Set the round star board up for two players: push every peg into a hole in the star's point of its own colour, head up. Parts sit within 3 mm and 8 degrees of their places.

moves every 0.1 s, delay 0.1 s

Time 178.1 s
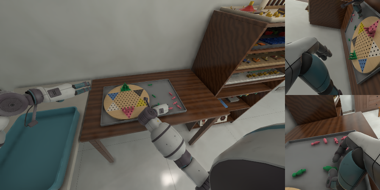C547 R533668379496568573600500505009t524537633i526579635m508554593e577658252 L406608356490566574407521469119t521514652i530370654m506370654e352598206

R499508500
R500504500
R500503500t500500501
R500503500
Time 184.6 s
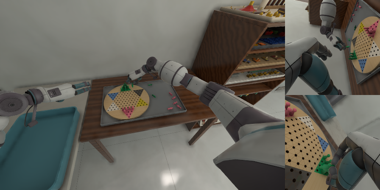C547 R480648426467592523408476468000t526543633i527570636m509556578e590598340 L407608356490566574408521469119t521514652i530370654m506370654e352598205

R560501511467520496500t501509496i501492496e515487501
R560502511467521496500t502510495i502491495e513487501
R561502510468521495500t502511495i502490495e511487501
R561502510468521494500t501510496i501492496e507488502
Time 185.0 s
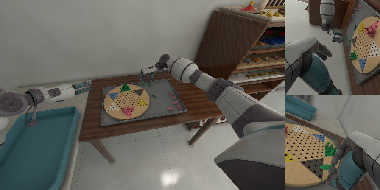C547 R507649428473595485404474511000t526543633i527570636m509556578e597593340 L407608356490566574408521469119t521514652i530370654m506370654e352598206

R560504509467521494500t501508496e503489504
R554512508467522493500t501509495
R547522507468522492500t501510495i502491495
R531537505475518494500t501511495i502490494
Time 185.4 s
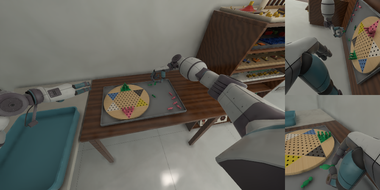C547 R531651430469581450413497549000t526543633i527570636m509556578e598588341 L406608356490566574408521469119t521514652i530370654m506370654e352598206

R517548503483512495500
R505544500491506497500
R499531500
R499517500501499498500
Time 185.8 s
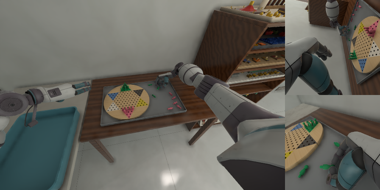C547 R538668430463569438422513562000t526543634i527570636m509556578e584592345 L407608356490566574408521468119t521514652i530370654m506370654e352598205

R499507500
R500503500
hold
hold
